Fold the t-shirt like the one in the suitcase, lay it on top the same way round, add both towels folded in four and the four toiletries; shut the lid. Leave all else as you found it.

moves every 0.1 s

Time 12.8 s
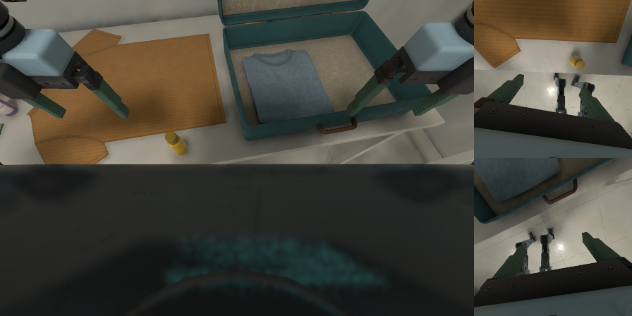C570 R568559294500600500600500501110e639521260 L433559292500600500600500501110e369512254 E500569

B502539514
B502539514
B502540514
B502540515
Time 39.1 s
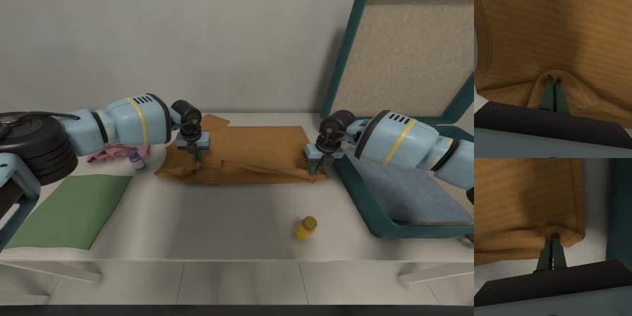C547 R572619341500600500600500503004e615551279 L462615357500599510600500503004e416543292 E500546

R500504508 L500513517501500500500
R500503506 L500509513
R500502504 L500506508501500500500
hold
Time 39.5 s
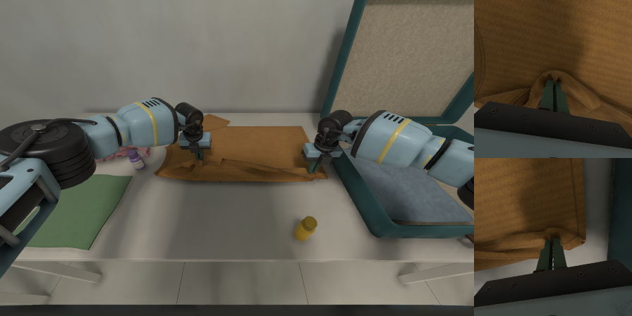C547 R572621344500600500600500503004e613552280 L462620363500599511600500503004e422547293 E500546

hold
hold
R501501500500500500510 L499500500500500500510
R500501500500500500509
R500500500
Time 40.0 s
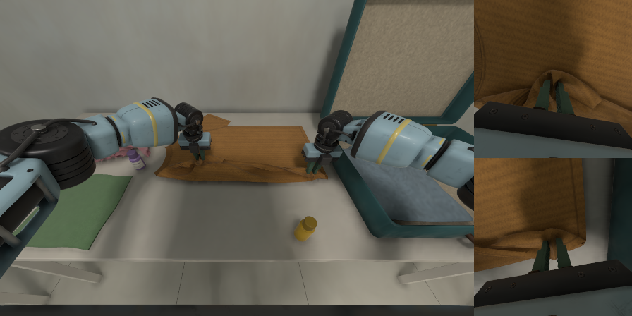C547 R572621344500600500600500503014e613552280 L461620363500599512600500503014e422547293 E500546

hold
hold
hold
R500500500500500500514 L500501500500500500513
hold
